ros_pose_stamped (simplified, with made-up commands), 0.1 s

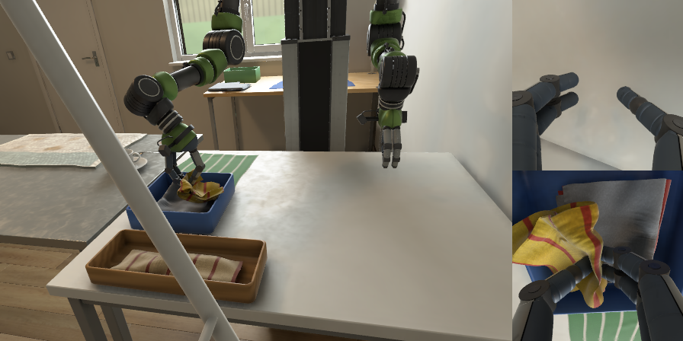R 516 -310 87, 0 0 -100, 1 -100 0, 0, tips 0 -11 145, 12 6 146, -12 7 146. L 362 210 82, 30 0 -95, -95 0 -30, 41, tips 0 30 145, 12 -28 147, -12 -28 146. Base. Camera 1213 40 451, -88 -21 -42, -19 98 -7
right_pose: {position: {x: 0.5161, y: -0.3100, z: 0.0872}, orientation: {x: -1.000, y: -0.007, z: 0.001, w: 0.000}}
right_gripper: {position: 0.0000}
right_thumb: {thumb_x: 0.0000, thumb_y: -0.0106, thumb_z: 0.1446}
right_index: {index_x: 0.0115, index_y: 0.0060, index_z: 0.1458}
right_middle: {middle_x: -0.0115, middle_y: 0.0067, middle_z: 0.1464}
left_pose: {position: {x: 0.3617, y: 0.2097, z: 0.0823}, orientation: {x: -0.700, y: 0.698, z: -0.107, w: 0.109}}
left_gripper: {position: 0.0406}
left_thumb: {thumb_x: 0.0000, thumb_y: 0.0296, thumb_z: 0.1453}
left_index: {index_x: 0.0115, index_y: -0.0282, index_z: 0.1468}
left_middle: {middle_x: -0.0115, middle_y: -0.0280, middle_z: 0.1464}
base: {forward: 0.0000, left: 0.0000, turn_left: 0.000}

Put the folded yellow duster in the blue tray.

right_pose: {position: {x: 0.5165, y: -0.3293, z: 0.0744}, orientation: {x: -1.000, y: -0.007, z: 0.001, w: 0.000}}
right_thumb: {thumb_x: 0.0000, thumb_y: 0.0138, thumb_z: 0.1311}
right_index: {index_x: 0.0115, index_y: -0.0117, index_z: 0.1364}
right_middle: {middle_x: -0.0115, middle_y: -0.0130, middle_z: 0.1359}
left_pose: {position: {x: 0.3617, y: 0.2100, z: 0.0823}, orientation: {x: -0.700, y: 0.698, z: -0.107, w: 0.109}}
left_thumb: {thumb_x: 0.0000, thumb_y: 0.0304, thumb_z: 0.1451}
left_index: {index_x: 0.0115, index_y: -0.0281, index_z: 0.1469}
left_middle: {middle_x: -0.0115, middle_y: -0.0279, middle_z: 0.1463}
base: {forward: -0.0002, left: 0.0000, turn_left: 0.000}
